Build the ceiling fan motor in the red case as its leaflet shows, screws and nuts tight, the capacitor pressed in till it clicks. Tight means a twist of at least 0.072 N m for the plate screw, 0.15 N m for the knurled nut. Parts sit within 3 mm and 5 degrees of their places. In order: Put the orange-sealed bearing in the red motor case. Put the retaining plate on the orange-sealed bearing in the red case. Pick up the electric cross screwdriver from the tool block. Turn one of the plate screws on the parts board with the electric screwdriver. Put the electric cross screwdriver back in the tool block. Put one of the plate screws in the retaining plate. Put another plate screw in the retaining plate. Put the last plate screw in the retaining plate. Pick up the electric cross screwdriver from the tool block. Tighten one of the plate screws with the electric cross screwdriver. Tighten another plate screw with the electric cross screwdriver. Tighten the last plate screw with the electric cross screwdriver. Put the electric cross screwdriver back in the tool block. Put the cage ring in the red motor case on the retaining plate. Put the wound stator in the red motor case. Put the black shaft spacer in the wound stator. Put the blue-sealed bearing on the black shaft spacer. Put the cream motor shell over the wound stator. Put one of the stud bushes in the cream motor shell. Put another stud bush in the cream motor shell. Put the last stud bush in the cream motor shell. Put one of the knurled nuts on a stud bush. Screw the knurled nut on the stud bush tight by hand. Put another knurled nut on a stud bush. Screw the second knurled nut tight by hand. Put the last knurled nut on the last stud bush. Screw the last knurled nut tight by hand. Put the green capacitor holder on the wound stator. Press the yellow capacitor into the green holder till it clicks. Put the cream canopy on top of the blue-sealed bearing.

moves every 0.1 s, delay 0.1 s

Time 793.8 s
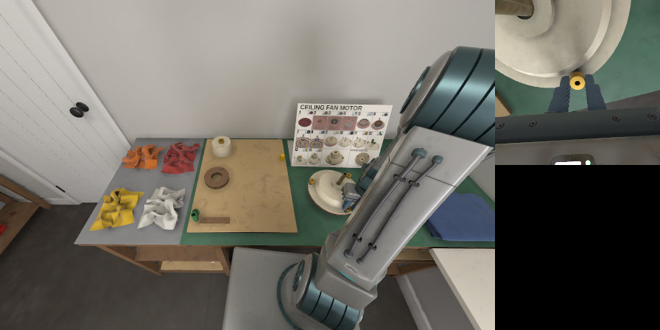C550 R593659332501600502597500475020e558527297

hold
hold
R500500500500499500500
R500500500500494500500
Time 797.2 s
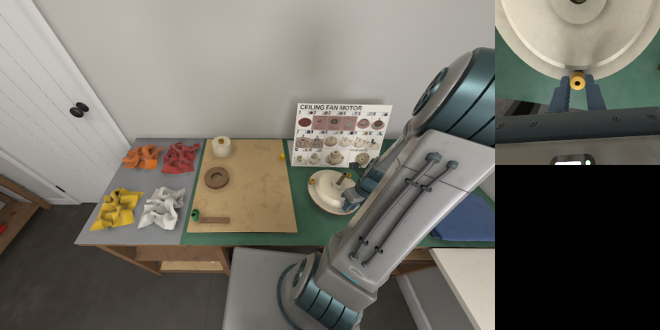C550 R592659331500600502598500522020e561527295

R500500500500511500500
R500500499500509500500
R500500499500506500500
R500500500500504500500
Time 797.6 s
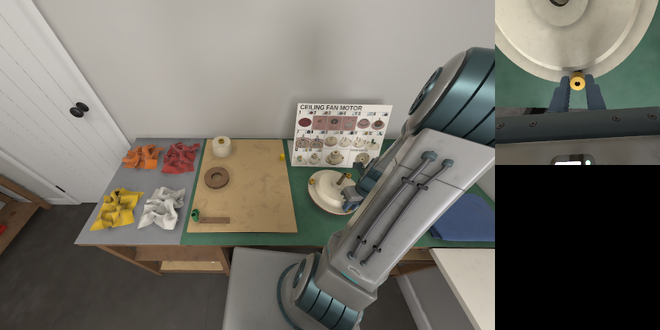C550 R592659331500600502600500507020e560527296

R500500500500504500500
R500500500500504500500
R500500500500504500500
R500500500500504500500
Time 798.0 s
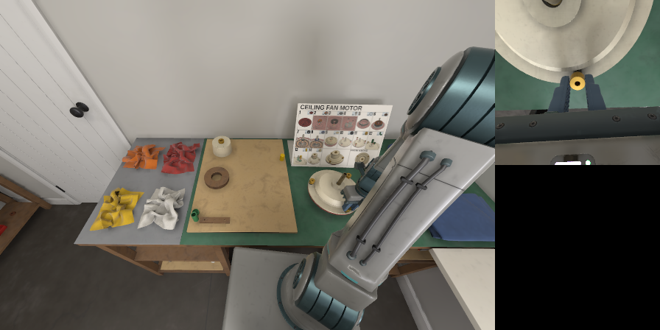C550 R593659332500600502600500502020e560527296

R500500500500505500500
R500500499500505500500
R500500499500504500500
R500500499500504500500
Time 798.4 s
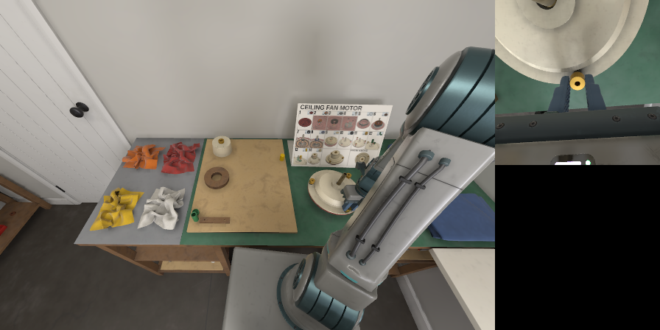C550 R593659332501600502600500496020e560527296

R501500500500504500500
R501500500500504500500
R501500500500505500500
R500500499500505500500
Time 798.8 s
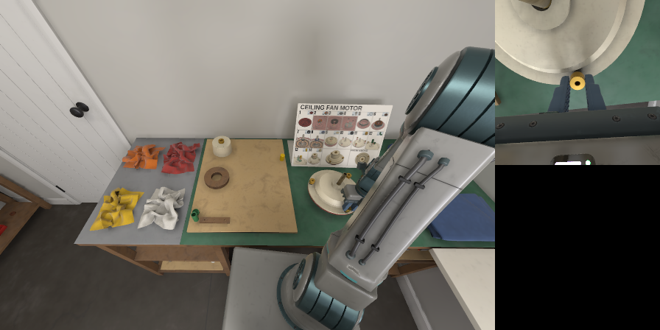C550 R593659332501600502600500491020e560527296

R500500499500504500500
R500501499500504500500
R501501499500505500500
R501501499499505500500
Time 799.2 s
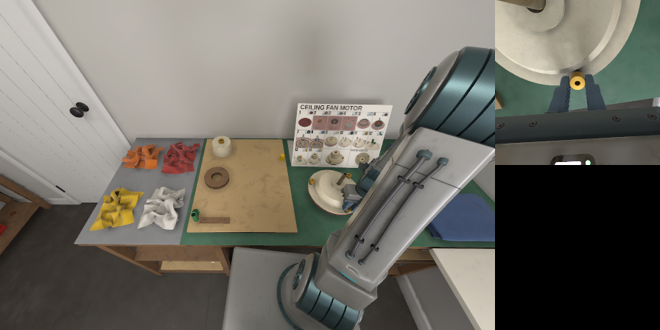C550 R593659331501600502599500486020e559527296

R500501500499504500500
R500501500500504500500
R500500500500504500500
R500500500500505500500
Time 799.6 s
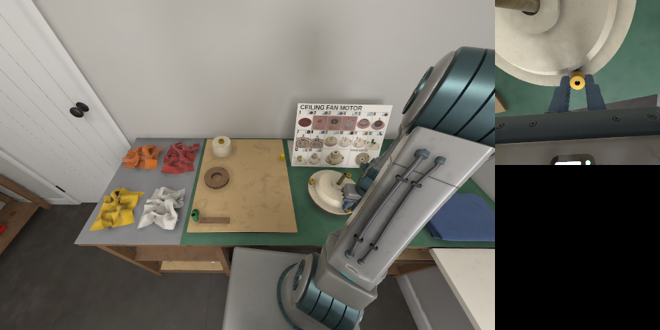C550 R593659331501600502598500481020e559527297

R500500500500504500500
R500500500500503500500
hold
hold
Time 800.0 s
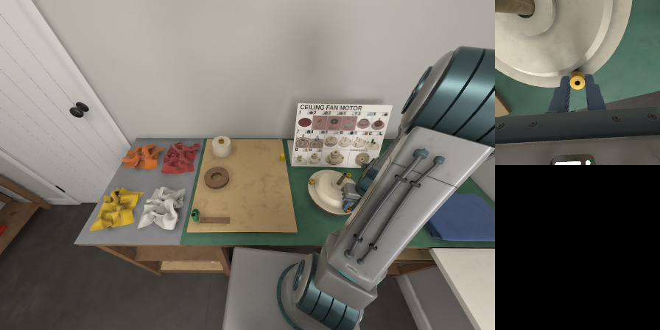C550 R593659331501600502597500476020e559527297

R500500500500501500515
R500500500500501500506
hold
R500500500500500500500
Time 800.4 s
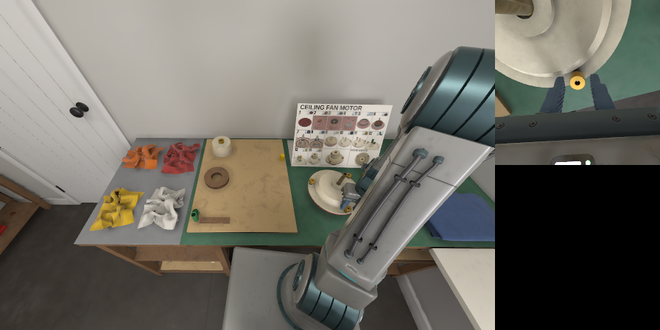C550 R593659331501600502597500475030e559527297

R500500500500497500500
R500500500500491500500
R500500500500486500500
R500500500500483500500
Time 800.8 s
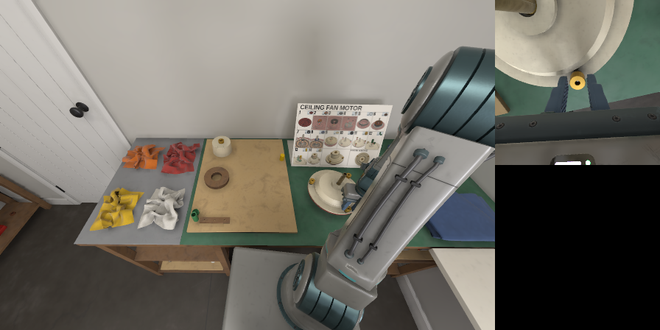C550 R593659331501600502598500481026e559527297

R500500500500483500500
R500500500500483500500
R500500500500483500500
R500500500500483500500
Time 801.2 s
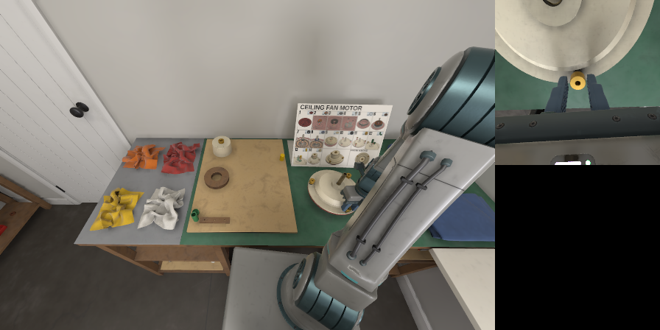C550 R592659331500600502600500505026e560527296

R500500500500483500500
R500500500500483500500
R500500500500484500500
R500500500500484500500
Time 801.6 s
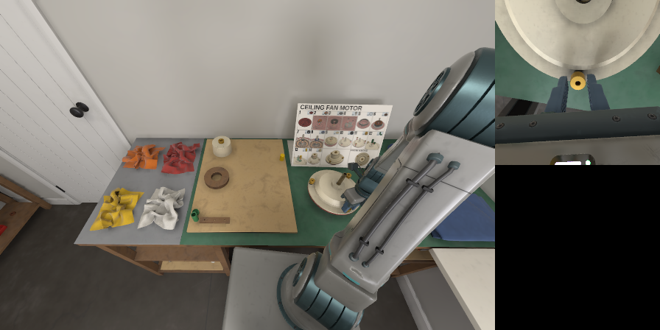C550 R592659331500600502595500530026e562527295

R500500500500486500500
R500500500500492500500
hold
hold
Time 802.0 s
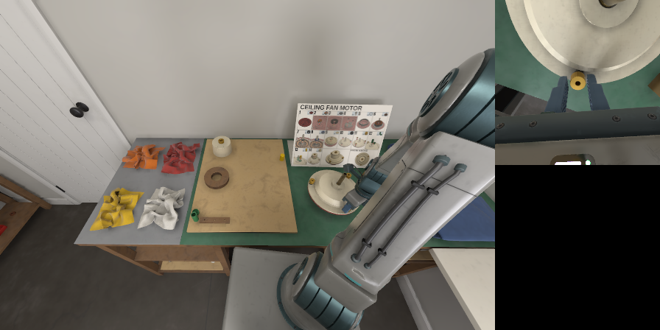C550 R592659331500600502588500548026e563527294

R500500500500500500474
hold
hold
hold
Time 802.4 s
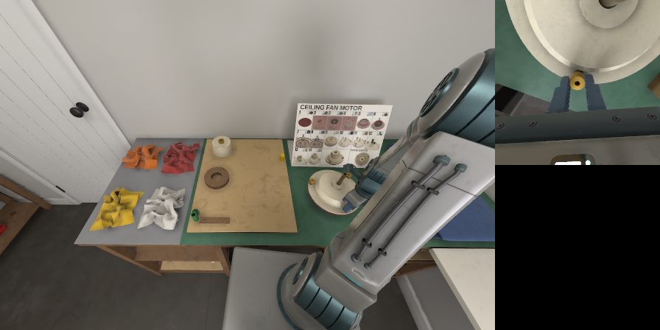C550 R592659331500600502588499548020e563527294

R500500500500502500500
R500500500500505500500
R500500500500508500500
R500500500500510500500
R500500500500511500500
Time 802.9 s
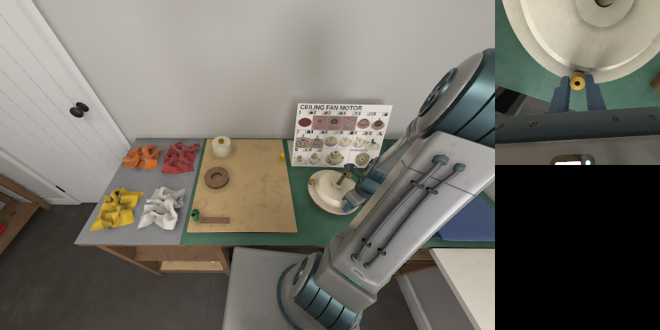C550 R592659331500600502590500543020e562527294

R500500500500511500500
R500500500500510500500
R500500500500510500500
R501500500500510500500
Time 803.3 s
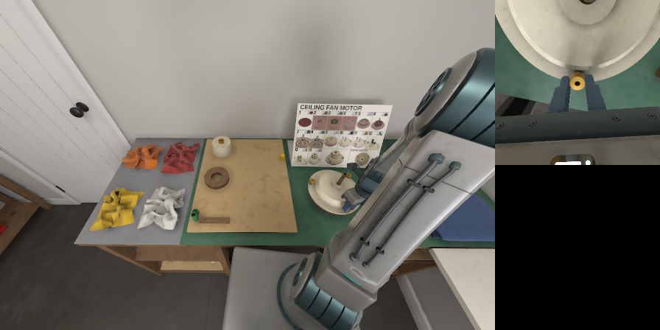C550 R592659331500600502595500530020e562527295

R501500500500511500500
R501500500500510500500
R501500500500507500500
R501500501500505500500
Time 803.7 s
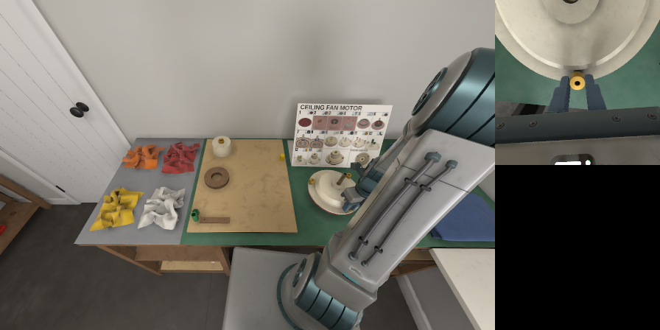C550 R592659331500600502599500516020e561527295

R501499501500504500500
R501499501501504500500
R501499501501504500500
R501499501500505500500
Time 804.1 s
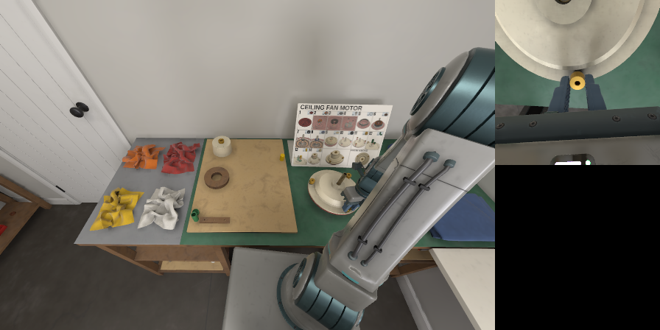C550 R592659331500600502599500511021e561527295

R501500500500507499500
R501500500500509499500
R501500500500510500500
R501500500500509500500
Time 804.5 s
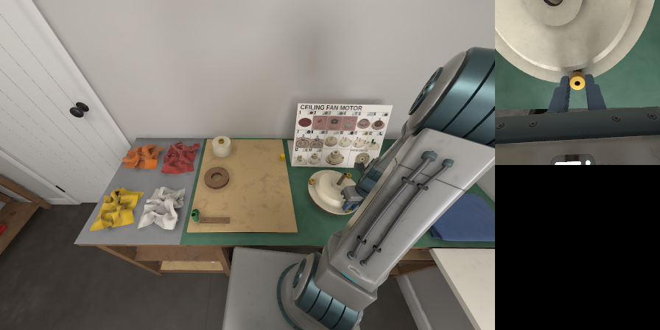C550 R593659331500600502600500502021e561527296

R501500500500509500500
R501501500500510500500
R501501501500510500500
R501501501500509499500
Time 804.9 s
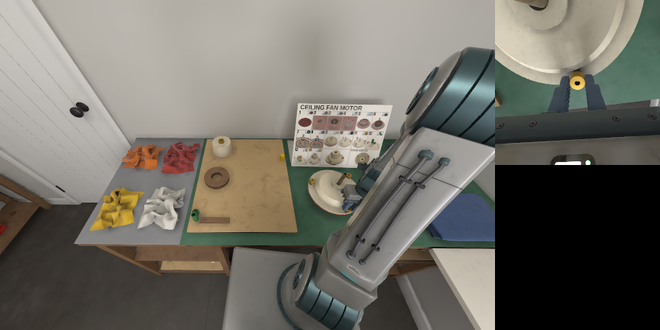C550 R593659331500600502599500488020e560527297

hold
hold
R501501500500501500515
R501501500500501500506
